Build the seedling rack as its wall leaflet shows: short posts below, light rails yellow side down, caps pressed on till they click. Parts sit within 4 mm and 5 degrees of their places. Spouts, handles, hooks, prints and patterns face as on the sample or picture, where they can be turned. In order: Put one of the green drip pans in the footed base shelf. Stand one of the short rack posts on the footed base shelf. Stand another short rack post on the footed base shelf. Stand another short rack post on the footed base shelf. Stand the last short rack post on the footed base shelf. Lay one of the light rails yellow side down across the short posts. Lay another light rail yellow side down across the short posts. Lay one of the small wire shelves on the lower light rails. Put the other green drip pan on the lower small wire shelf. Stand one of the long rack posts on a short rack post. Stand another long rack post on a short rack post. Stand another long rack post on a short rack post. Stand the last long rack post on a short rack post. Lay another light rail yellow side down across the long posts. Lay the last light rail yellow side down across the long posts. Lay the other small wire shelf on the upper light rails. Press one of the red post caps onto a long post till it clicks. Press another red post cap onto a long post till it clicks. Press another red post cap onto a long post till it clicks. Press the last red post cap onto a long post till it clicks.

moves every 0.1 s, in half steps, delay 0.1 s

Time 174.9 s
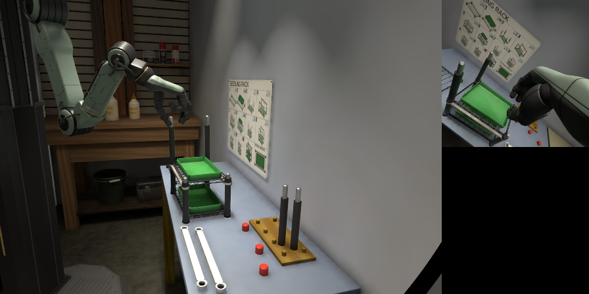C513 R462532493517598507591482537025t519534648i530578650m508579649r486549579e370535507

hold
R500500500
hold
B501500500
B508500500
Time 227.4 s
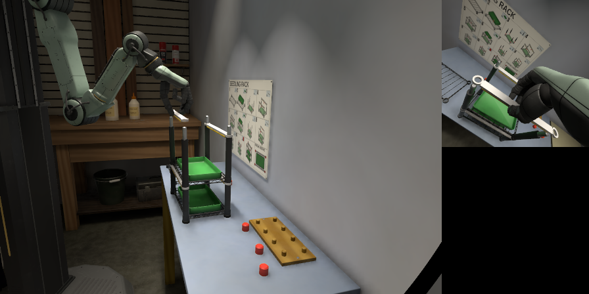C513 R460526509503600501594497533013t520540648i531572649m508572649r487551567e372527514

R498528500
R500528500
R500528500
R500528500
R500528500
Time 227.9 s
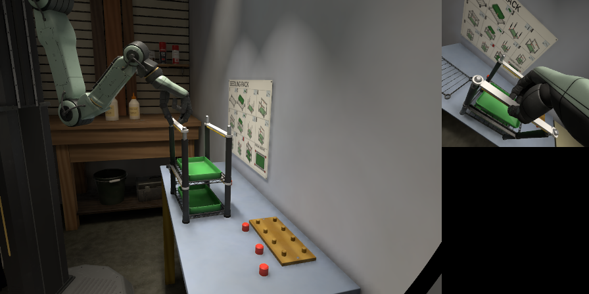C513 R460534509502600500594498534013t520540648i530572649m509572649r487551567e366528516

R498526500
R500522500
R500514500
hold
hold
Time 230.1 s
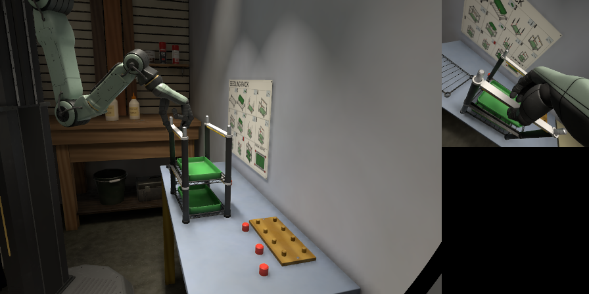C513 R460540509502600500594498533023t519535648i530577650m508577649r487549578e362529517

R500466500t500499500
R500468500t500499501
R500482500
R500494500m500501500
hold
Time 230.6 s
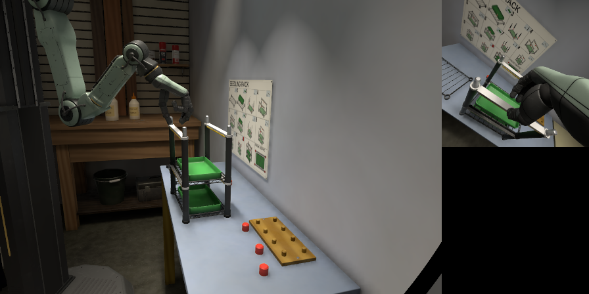C513 R459533509502600500594498533025t519534649i530578650m508578649r487549580e367528516

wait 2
Rt500495501i500507502m500496498
Rt500481503i497522504m498482484
Rt500465501i495532502m499476464
Rt501462498i492536497m500479453
Rt501471496i494526495m502491462
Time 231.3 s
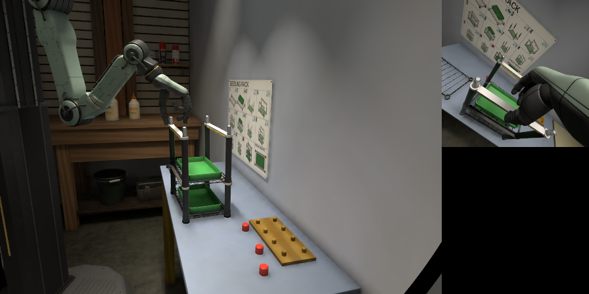C513 R459532509502600500594498533045t519516652i528599654m506560632r487549580e367528516

Ri494514496m501499477
hold
Rm500501495
R500498504500502500500t499505501i499498500
R495494514500506500500t500509501i500495501
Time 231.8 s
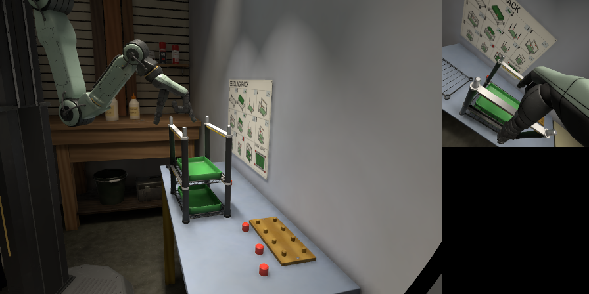C513 R459532509502600500594498533082t520487648i520625648m508553591r487549580e367528516

R487488529502510500500t500511501i500492501
R478482551502514500500t500511500i500491501
R471478569502520500500t500511500i500490501
R472478579502524498500t500511500i500490500
R474482581504526498500t500509498i500489500
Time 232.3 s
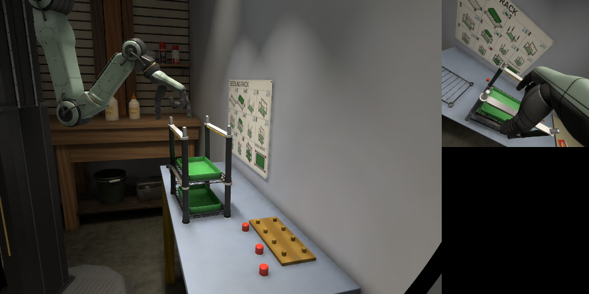C513 R455529519503600501598497522061t520503649i519613650m508553590r487549580e362529519

R480492579504526500500t500510492i500490496
R489506575504526500500t501511484i500490490
R495518574504526500500t502510482i501490485
R497532574506526500500t502507487i502491484
R499546574506528500500t501506494i502492490
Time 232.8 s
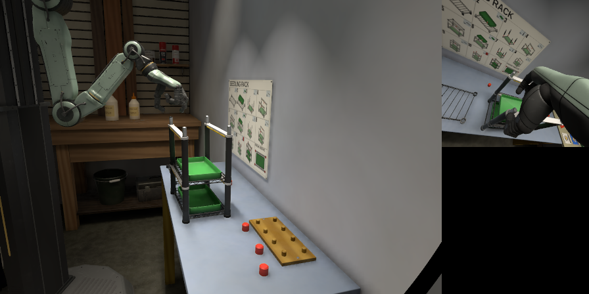C513 R451528541504600502600496497034t521521634i520594640m508553590r487549580e356530522

R501560572506530498500t500508498i499500505m500500499r500500499
R503570570504532498500t500501500i500502502m500499500r500500501
R503578564504532500500t500500501i501498497
R505582562506530498500t500499500i501499493m500500501r500500501
R505586558506530498500i500498497
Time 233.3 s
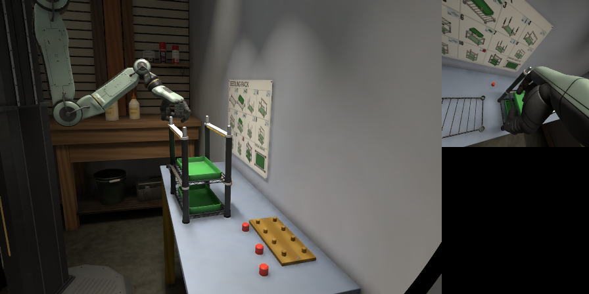C513 R451545560506600504595496468025t522527629i522589633m508552589r487548580e353530523

R504588554506530500500i500498500
R506588552506528500500
R506588552506528498500
R504588550504528498500
R504590548504528500500
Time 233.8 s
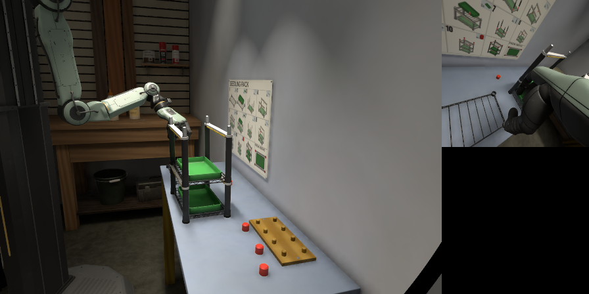C513 R453570576509599507582496443023t522527628i522586631m508552590r487549580e358529528

R506588546506526500500
R506584544506526500500
R504576540504524500500
R504568536502522500500
R504566534502520500500
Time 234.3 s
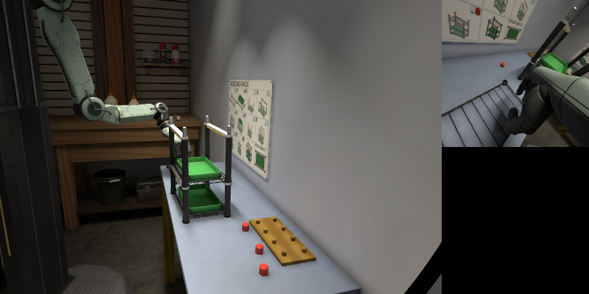C513 R454593588512599507565498424023t522527628i522586631m508553590r487549580e368526541

R503560530504518500500
R503554526504516500500
R501548524502514500500
R501540520502512500500
R501530516502508500500
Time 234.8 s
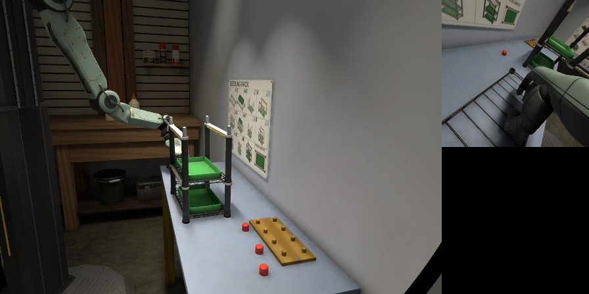C513 R455609596514599507551499414023t522527628i522586631m508553590r487549580e378520555

R500514508
hold
R500500498
hold
R500500500500502500500
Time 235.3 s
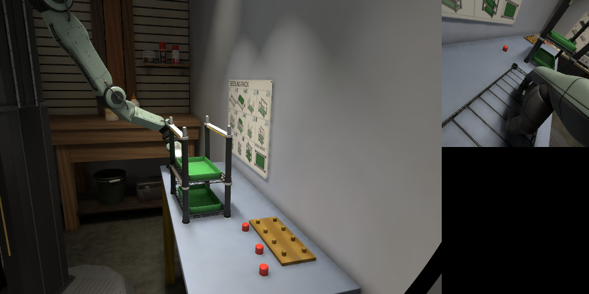C513 R455613598514599507548500412023t522527628i522586631m508553590r487549580e382517560

hold
hold
hold
R504508500
R506516500
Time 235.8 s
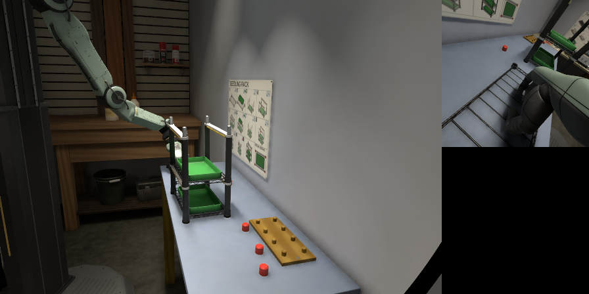C513 R455614598514599507547500412023t522527628i522586631m508553590r487549580e382516560

R504518500
R502516500
R502508500500498500500
Rt501499501
Ri500501500
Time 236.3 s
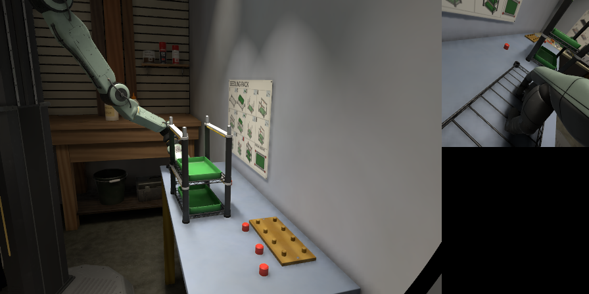C513 R457617599514599508547500412022t521527628i522585630m508553590r487549580e385514563

Rt501499501
R498506498t501501500i500499500
Rt501504501i501496501
hold
Rt500504500i500496500
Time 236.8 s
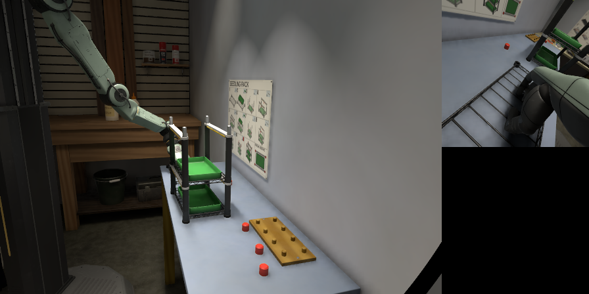C513 R457617599514599508548500412021t522528628i523584630m508553590r487549580e385514563

Rt500503500i500495500
Ri500495500
Rt500502500
Rt500503500i500501500
Rt500499500i500499500m500500499r500500499
Rt500503499i501496499m500500497r500500497
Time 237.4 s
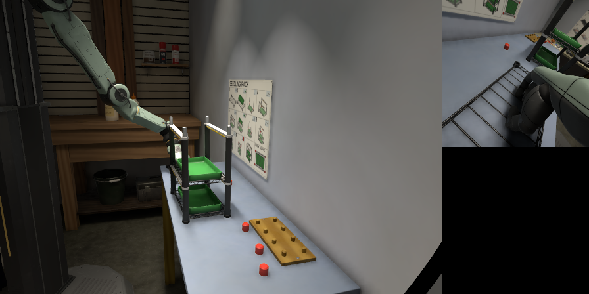C513 R457617599514599508548500412014t522533628i523579630m508553590r487549580e385514563

Rt500506498i501492497m500499496r500500496
Rt500507498i501492497m500500496
Rt500508498i501491497m500500496r500500496
Rm500500496
Rm500500496r500500497
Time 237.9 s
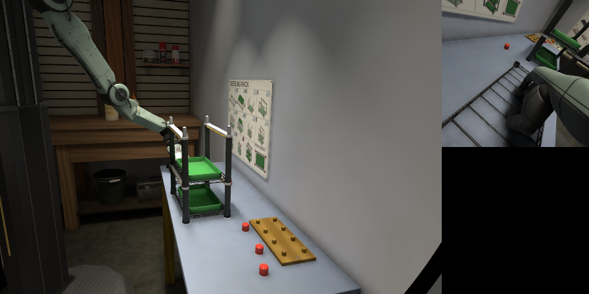C513 R457617599514599508548500412013t522533628i523578630m508552584r487549575e385514564

Rm500500496r500501497
hold
Rt501508497m500500496r500501497
R500504496
R500500496m500501497r500501497
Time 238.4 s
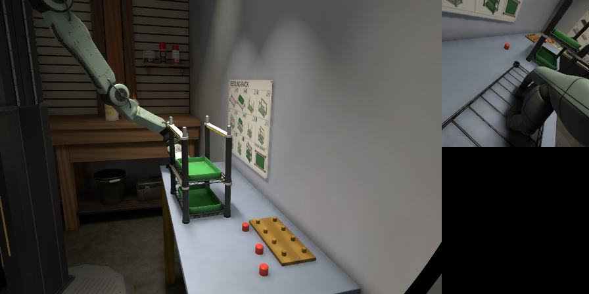C513 R457617599514599508548500412013t522533628i523578630m508552578r487550571e385514564

hold
R500500498
R500498498t500507497i501492497m500501499r500501499
Rt500506497i501493497
R500496500t500503498i501496498
hold
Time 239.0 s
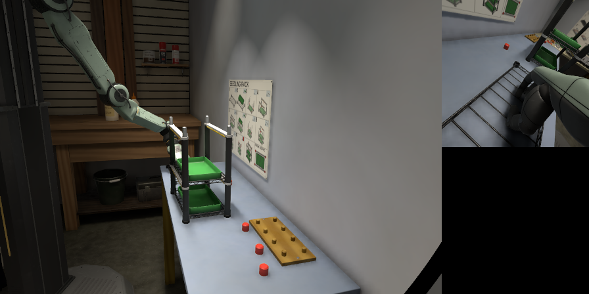C513 R456617598514599507548500412014t522533629i523578630m508554576r487551568e384514563

R500496502m500500501
R500494502
Rt501504498i501494498
Rt500503498i500495498m500500499
hold
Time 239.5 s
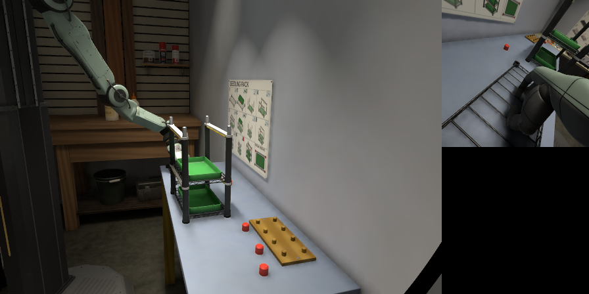C513 R456616598514599507548500412014t522533629i524578630m508554577r487551568e384515562

Rt500504498
R500496500t500506497i501493497
R500482500i501492497
R500466498t501507497
R498446498t501504498i501495498m500500501r500500501
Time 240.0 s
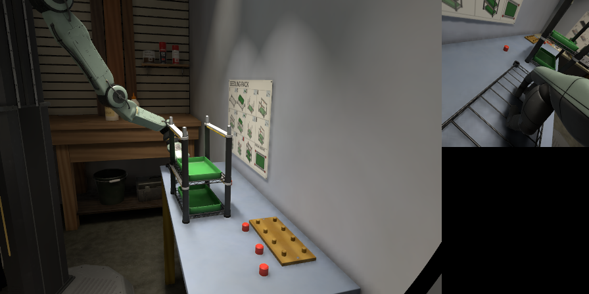C513 R457613599514599507548500412014t522533629i523578631m508554575r487551568e383516561

R498432498500498500500t501505498i501494498m500499502
R498422496500496500500t501503498i501496498m500499503r500499502
R500414494500494500500m500499504r500499503
R500406494500492500500m500499504r500499504
R500400494500492500500
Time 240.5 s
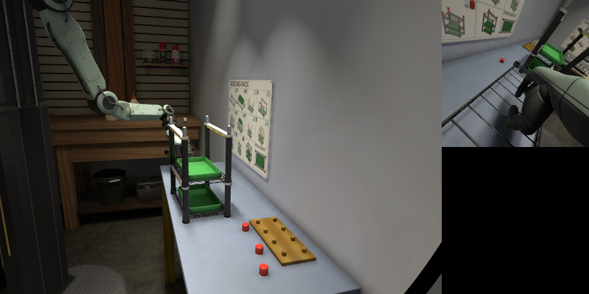C513 R456593598513599508551500414013t523533629i524578631m508553579r487550570e376521552

R500394494500490500500
R500392492498490500500t500502498m500500502r500499501
R500394490498488500500
R501394488500486500500
R505394484500486500500
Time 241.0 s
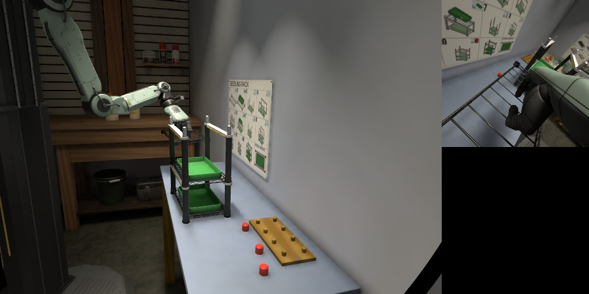C513 R456564595512599509560500420013t523533629i524578631m508552583r487549573e372524547

R509394480500486500500
R513398475498484500500
R519404469498480500500
R526412459500478500500
R534422444500480500500
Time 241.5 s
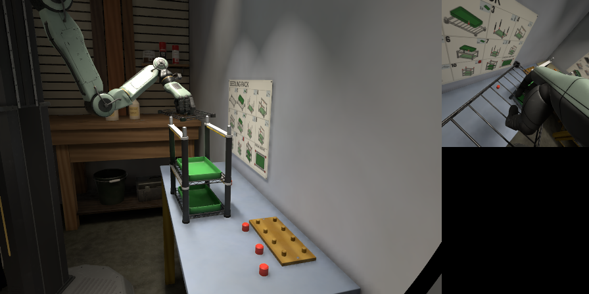C513 R459537588510599511572500431013t523533629i524578631m508552583r487549573e375523547

R539436430500484500500
R536454416
R532468408
R528482401498506498500
R525490397498512498500
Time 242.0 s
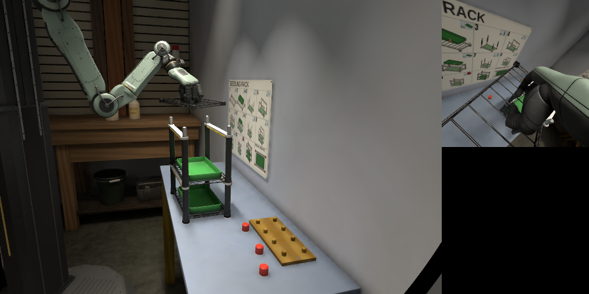C513 R469523567509599513578501437013t523533629i524578630m508552583r487549573e381523541

R523496397500516500500
R521498395500518500500t500505498i501495499
R519504395498520500500i501494499m500500499r500500499
R519506397498520498500t500506497i501494498m500501498r500501498
R517508395498520498500t500507497i501493497m500501497
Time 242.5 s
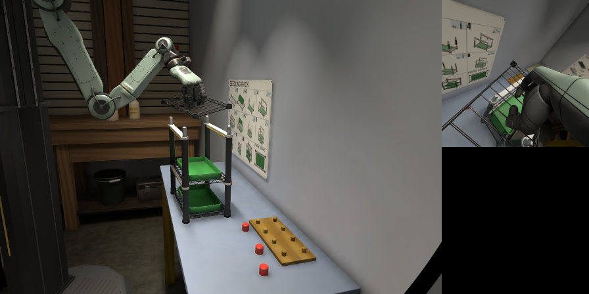C513 R475523538511599511567501426012t523533629i524577631m508552582r487549573e383524532

R517510397498520500500t500508496i501492496r500501498
R516512407498520500500
R514512419498518500500t501509496i501491496m500500498r500501498
R509510442498514498500
R504506466498508498500t501510496i502490496m500500497r500501498
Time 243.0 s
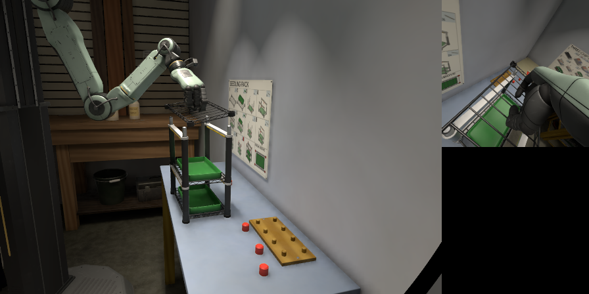C513 R479526512512599509554501416013t522533629i523577631m508553579r487551570e385524525

R501500486
hold
hold
hold
hold
hold
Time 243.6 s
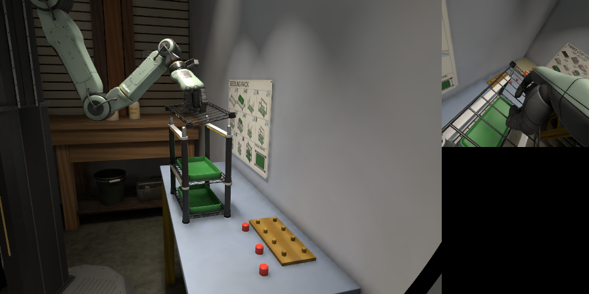C513 R480527509513599508552500415013t522533630i524577632m508553577r487552568e385524524

hold
R498502500496502502500
R498506500494504504500
R500508502490506506500
R500508502488506509500
R498508502488506509500
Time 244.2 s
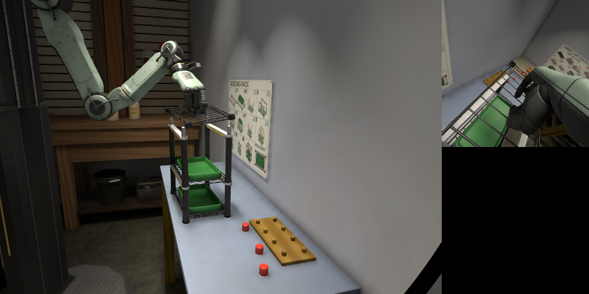C513 R480529509510600502549497413012t522533630i524577632m508553577r487552568e386523525

R498506502488506507500
R498506502490506504500
R498504500492504504500
R500502500
hold
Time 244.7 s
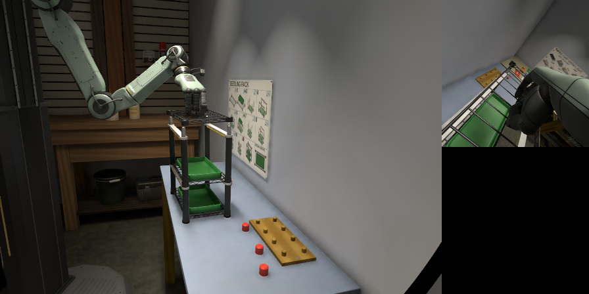C513 R479531509504600493545492411012t522533630i524577632m508553577r487552568e387523527

hold
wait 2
R500498500498502502500
R500498500496504504500
R502498502496504504500
R502498502496504502500
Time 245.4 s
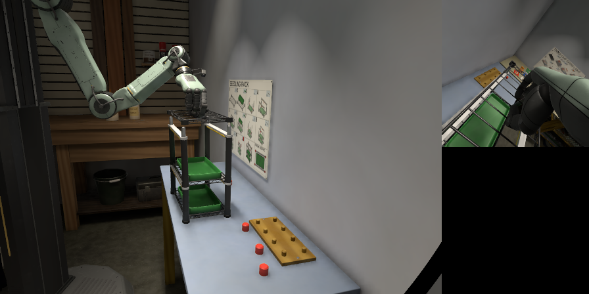C513 R479531509503600492545491411012t522533630i524577632m508553577r487552568e388522527

hold
hold
hold
hold
hold
R500506500500500502500
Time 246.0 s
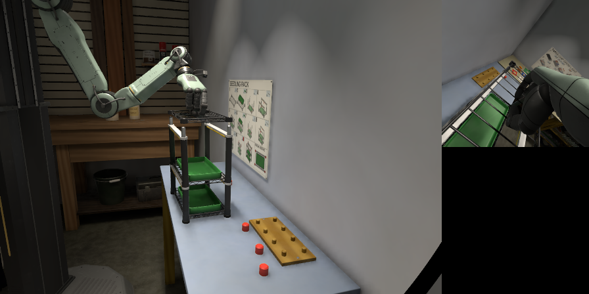C513 R479531509501599489543490410012t522533630i524577632m508553577r487552568e389522528

R500516500t502510495m500501499r500500499
R500520500500502502500
R500518500
R500516502
R500518502
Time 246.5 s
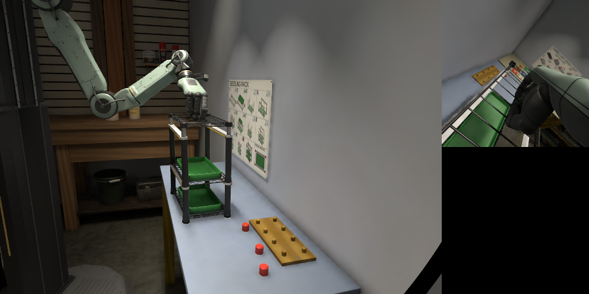C513 R479535509500599489542490410013t522534629i524577632m508554576r487552567e389522528

R500518500
R500520500
R500518500
R500516500
hold
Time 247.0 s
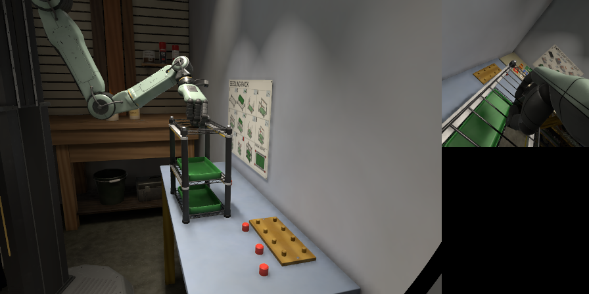C513 R479540509500599489542490410013t523534629i524577632m508554576r487552567e386523527

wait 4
Rt501505498i501495498
R500498500t499500500i500499500
Rt500499500i500501500
hold
Rt500498500i500502500
Ri500502500
Rt500494500i499505500m500500501r500500501
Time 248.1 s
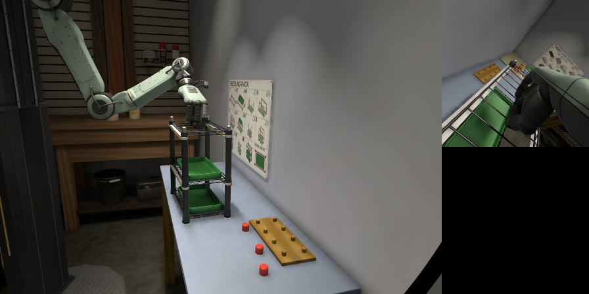C513 R480541509500599489542490410015t523532630i524578632m508554576r487552567e386523527

Rt500493499i499507499m500499506r500498505
Rt500493499i499505499m500499507r500497508
Rt500495499m500500507r500497508
Rt500498499m500500507r500499506
Rm500499506r500500504
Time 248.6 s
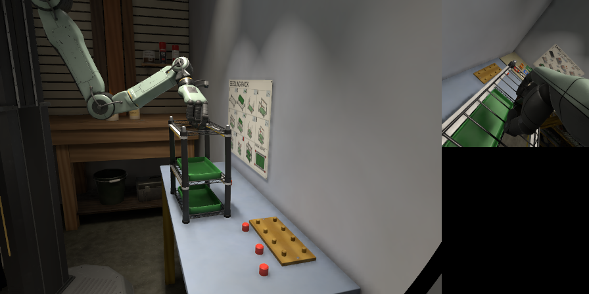C513 R480541509500599490542491410026t522524629i523585631m508554583r487548576e386523527

Rt500501499m500499505r500500503
Rt500501498
Rt500502498
hold
Rt500503498
R500500498500500500500t500503498
R502502492504500500500t500503498
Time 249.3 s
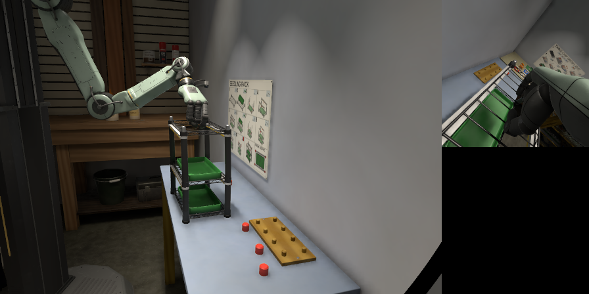C513 R480541509499600490542492410026t522524629i523585631m508553589r487548579e386523527

R503502488504500500500t500503498
R504500490504500502500t500503498
R502500494t500502499i500498500
R500500496502500500500t500504499i501496499m500500498r500500498
Rm500500496r500500496
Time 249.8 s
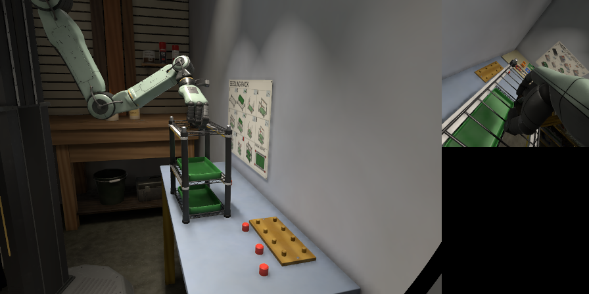C513 R480542507498600494543496410023t523526629i523584630m508553589r487548579e387523526

Rt500502500i500502500m500500501r500500501
Ri499503501m500500502
Rt499501500
hold
Rt499501499
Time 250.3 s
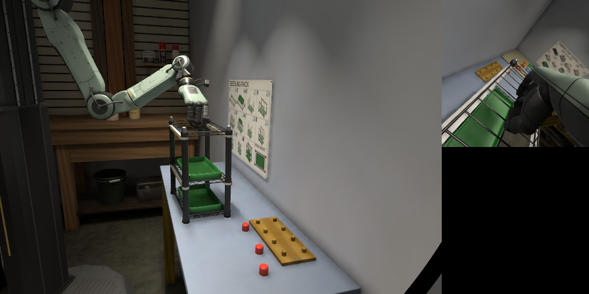C513 R480542507498600495543496410021t522528629i522584630m508553589r487548580e387523526

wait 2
R498500502502500500500
R498500506504500502500
R498500506506500502500
R498498506506500502500
R496498506
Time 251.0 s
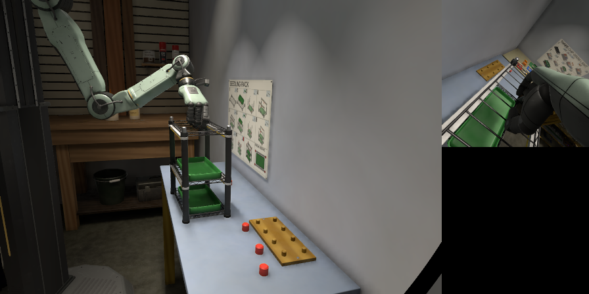C513 R480542508498600498542499409021t522528629i523584630m508553589r487548580e387523526

R498500504
hold
hold
Rt500499500
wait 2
R498496502
